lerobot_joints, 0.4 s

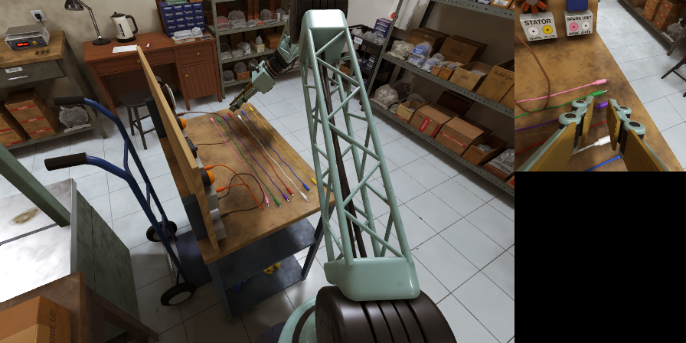R joints 25 64 62 52 64 64, 1052 -213 940, 32 63 -71, 89 -45 0, 24. Torso joints 155. Camera 51 173 1585, 61 -31 -73, -46 -89 0
{"j1.pos": 25.0, "j2.pos": 64.4, "j3.pos": 62.1, "j4.pos": 51.7, "j5.pos": 64.1, "j6.pos": 63.5, "grip.pos": 14, "t1.pos": 154.9}

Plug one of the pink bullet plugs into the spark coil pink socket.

{"j1.pos": 24.5, "j2.pos": 60.9, "j3.pos": 73.0, "j4.pos": 61.8, "j5.pos": 54.9, "j6.pos": 59.5, "grip.pos": 14, "t1.pos": 154.9}
